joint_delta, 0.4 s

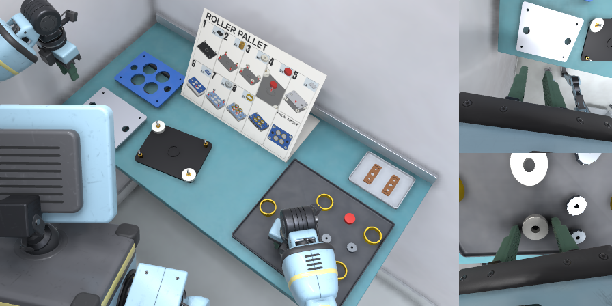R joints 111 105 -83 125 91 -86 38, 315 -502 21, 1 1 -100, -31 -95 -1, 53. L joints 144 16 -92 53 105 -107 12, 622 158 252, 1 0 -100, -45 -90 -1, 27. Torso joints 353. Base. Camera -94 -442 1231, 48 11 -87, 19 -98 -2

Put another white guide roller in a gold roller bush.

R497500496499496506499500 B500500500
